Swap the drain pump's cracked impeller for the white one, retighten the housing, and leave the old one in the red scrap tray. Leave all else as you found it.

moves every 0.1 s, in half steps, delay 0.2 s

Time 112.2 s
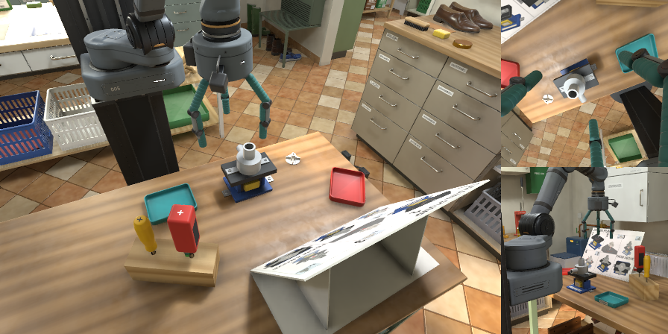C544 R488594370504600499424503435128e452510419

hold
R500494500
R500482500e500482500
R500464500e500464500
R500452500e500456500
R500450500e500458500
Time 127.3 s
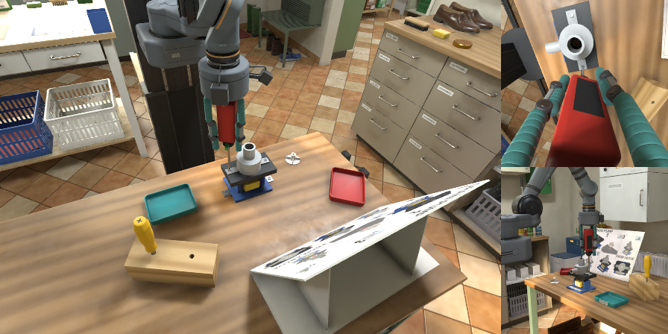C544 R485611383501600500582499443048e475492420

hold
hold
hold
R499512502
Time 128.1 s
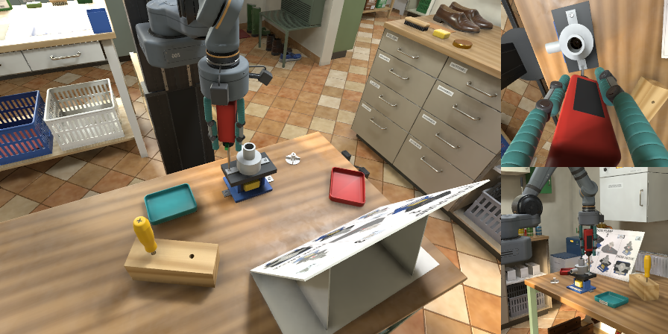C544 R485611383501600500582499443048e475492420

hold
hold
R500504500
R499496502
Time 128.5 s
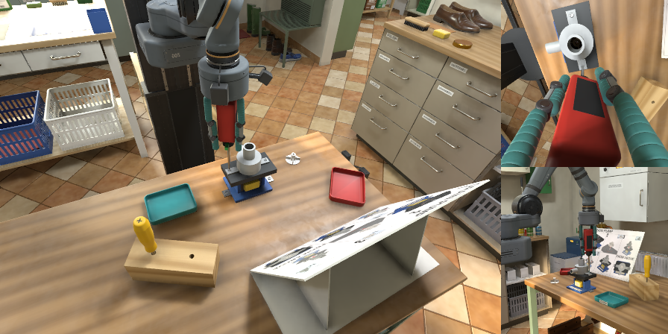C544 R485611383501600500582499443048e475492420

R499482502
R499466504
R495460518
R494462537
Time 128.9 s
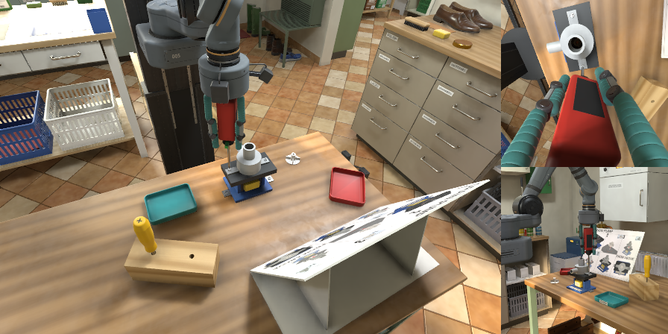C544 R485607384500600500582500443048e474491423

R509464554
R528468562
R552480559
R573494546
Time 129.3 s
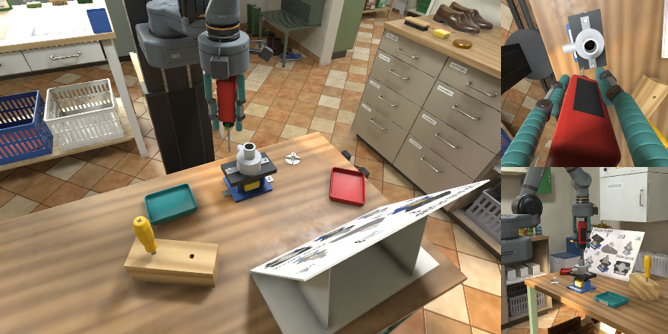C544 R487599394500600499582499443048e474486436

R579508522502500501500
R574518501
R558522486
R543522476
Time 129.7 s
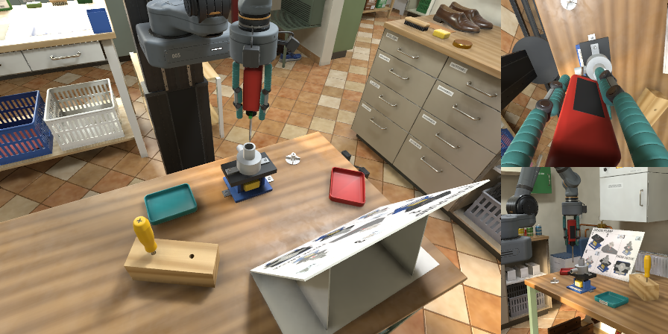C544 R503601400499600500582501443048e483487438

R526516476
R513510480
R505504489
R501500496
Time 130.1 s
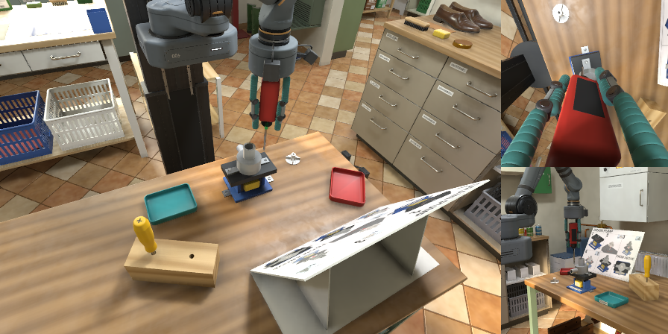C544 R510605395500600501582501443048e488491432

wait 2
R500498500
R500500500
R503510499
R503520499
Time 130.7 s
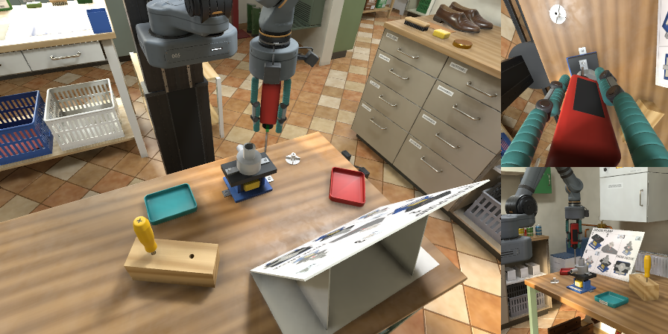C544 R510605395500600500582500443048e488491432

R501520498
R500518500
R499516502
R499512502
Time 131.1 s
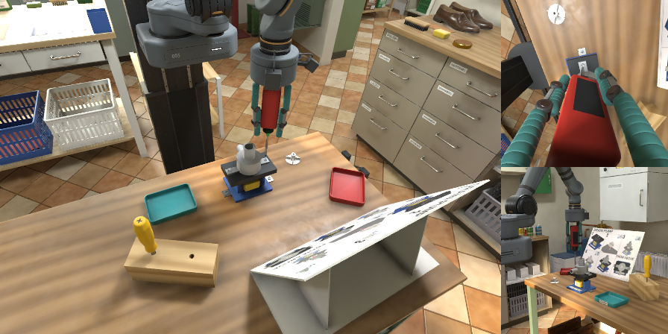C544 R511609394500600500582500443048e490493429

R500510500
R500510500
R500512500
hold
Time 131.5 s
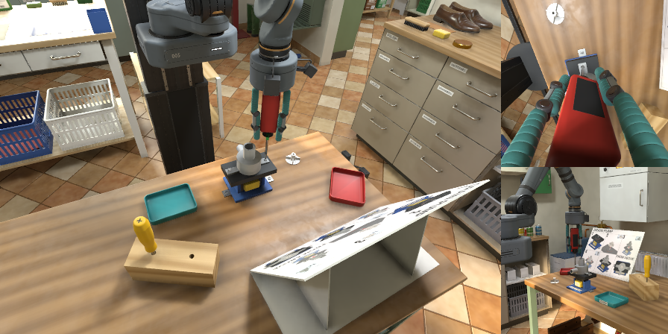C544 R511611394500600500582500443048e491494428

hold
hold
hold
hold
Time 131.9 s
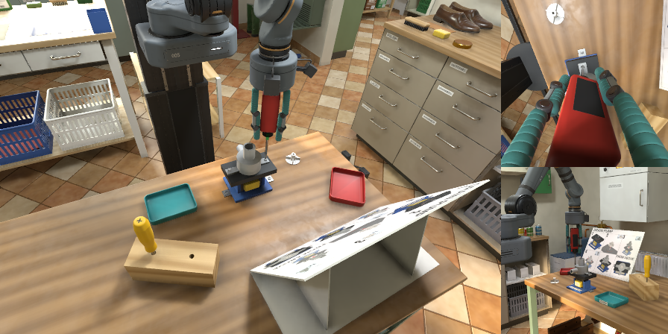C544 R511611394500600500582500443048e491494428

hold
hold
R500512500
hold
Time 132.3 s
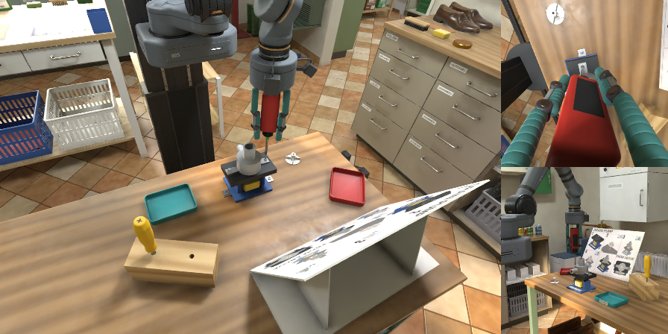C544 R511611394500600500582500443048e491494428

hold
hold
hold
hold
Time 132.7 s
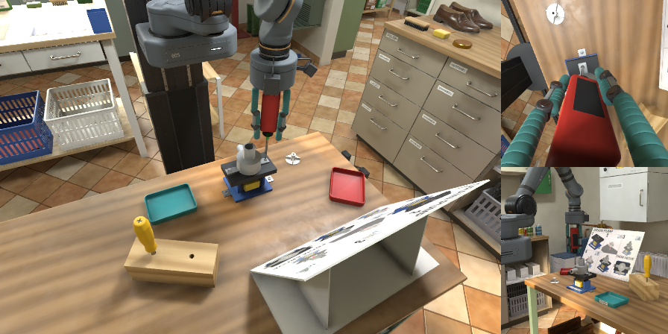C544 R511611394500600500582500443048e491494428

hold
R500514500
hold
R500514500
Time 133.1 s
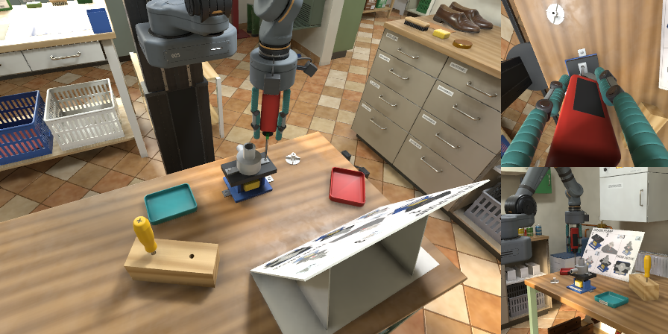C544 R511611394500600500582500443048e491494428

hold
R500514500
hold
hold
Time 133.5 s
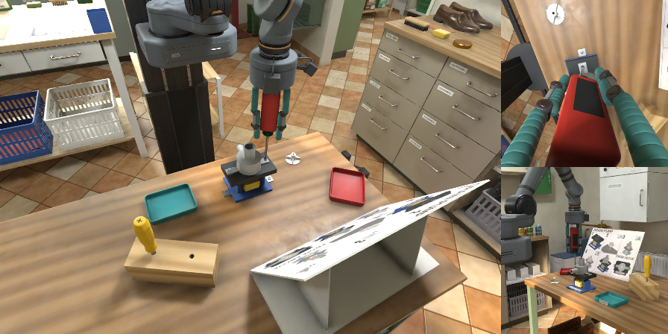C544 R511610394500600500582500443048e491494428

hold
hold
hold
R500512500
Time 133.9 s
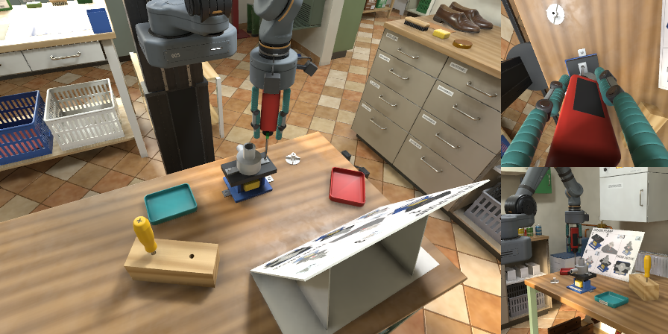C544 R511611394500600500582500443049e491494428

R500510500
hold
hold
hold
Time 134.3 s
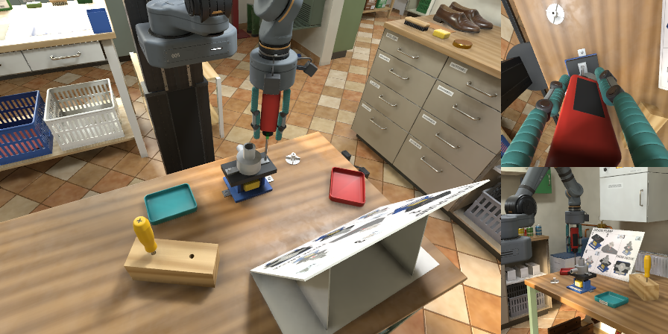C544 R511611394500600500582500443048e491494428

hold
hold
hold
R500512500
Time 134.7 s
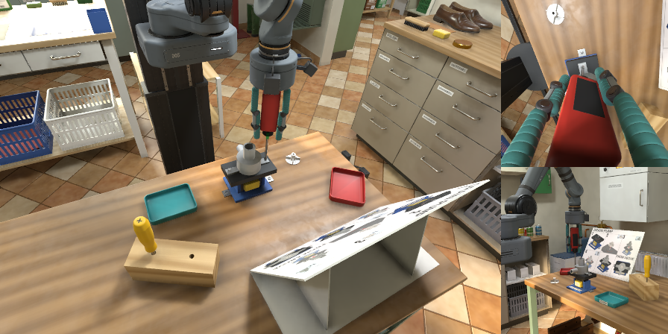C544 R511611394500600500582500443048e491494428

hold
hold
hold
hold
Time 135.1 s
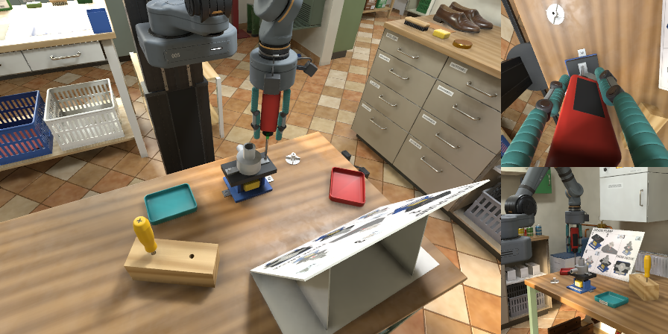C544 R511611394500600500582500443048e491494428

hold
hold
R500504500
R500496500
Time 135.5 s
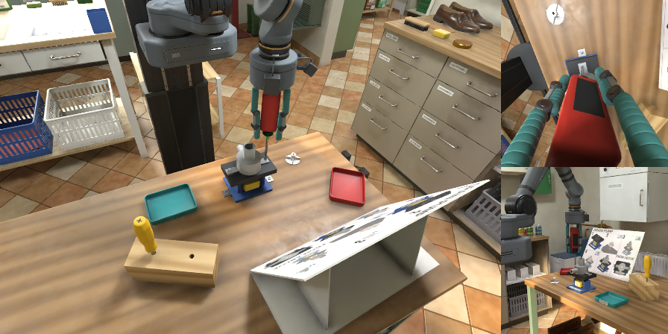C544 R511611394500600500582500443048e491494428

R500480500
R501462496
R499456476
R496460452
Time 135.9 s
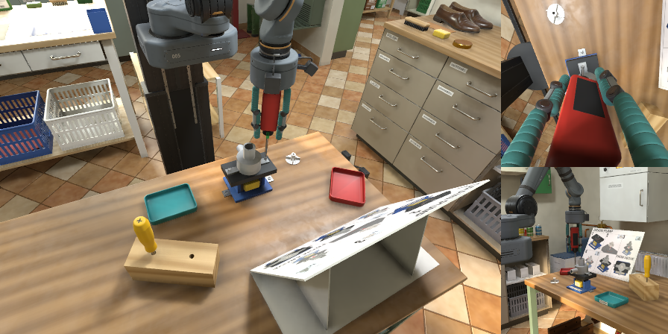C544 R511608394500600500582500443048e489492430

R482470426
R467480408
R455488402
R451496404498498499500
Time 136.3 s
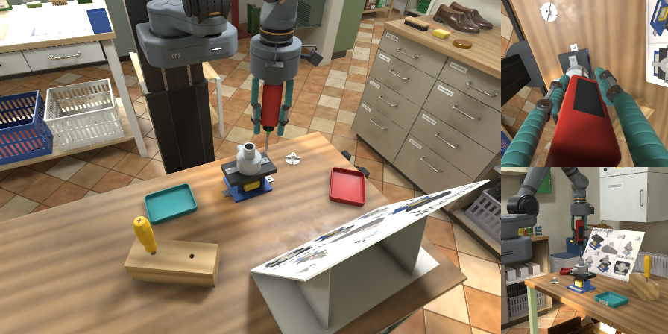C544 R508600382499600501582501443048e485494423

R448502405
R447506407
R444508407
R441512408
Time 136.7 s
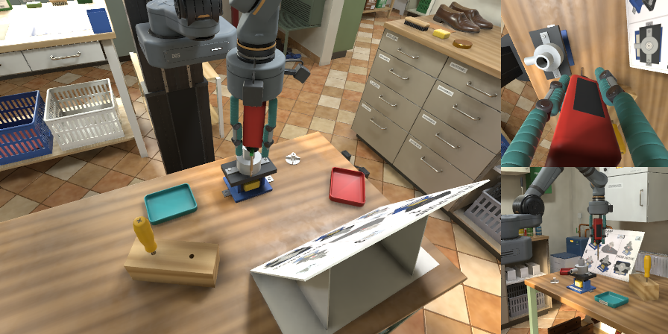C544 R497600361499600501583501444048e479501408

R439516411
R440520414498498499500
R439522418
R442524425
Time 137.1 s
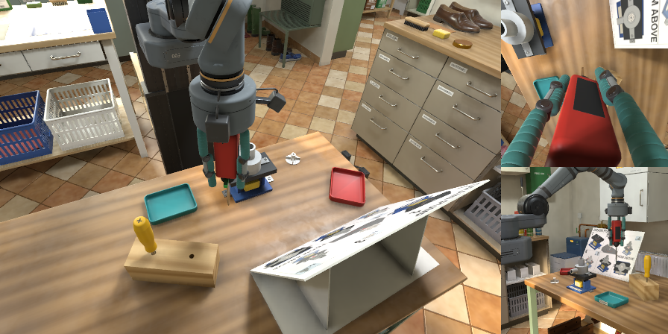C544 R484603341499600501583501444048e470512392

R449526439
R456524454
R469518467
R480512479
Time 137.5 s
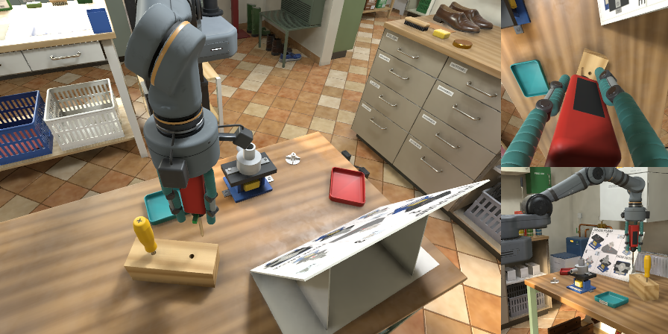C544 R471609326500600501583501444048e462525382

R489506491
hold
hold
hold
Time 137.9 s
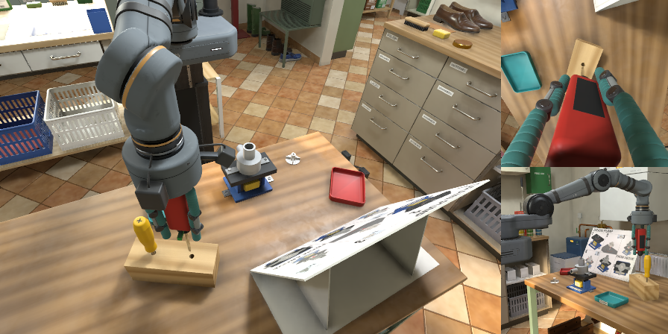C544 R467612322500600501583501444048e460529380

R502514501
R502530501
R502544501
R500550500
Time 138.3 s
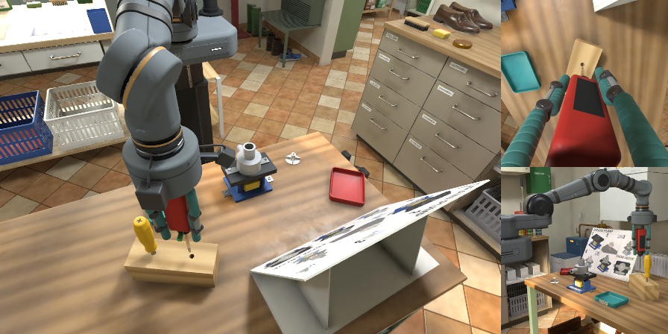C544 R467614323500600501583501444048e460530379

R499556502
R500554500
R500544500498500499500
R500532500498500499522
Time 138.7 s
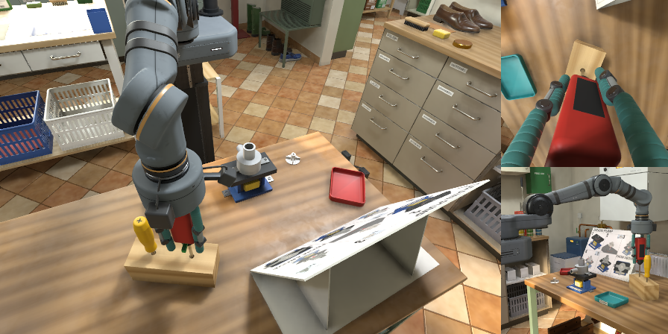C544 R467626323499600501583501444048e461536378

R500516500
hold
hold
hold
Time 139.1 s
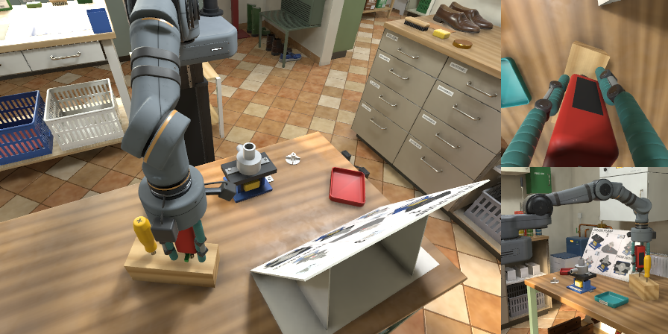C544 R467632323500600500583500444056e461538377

hold
hold
hold
R500480500
R500458500
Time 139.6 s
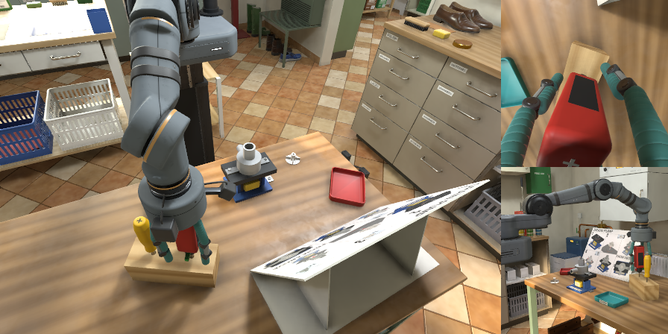C544 R467632323500600500583500444071e461538377

R500432500
R500414500
R500404500
R499404502
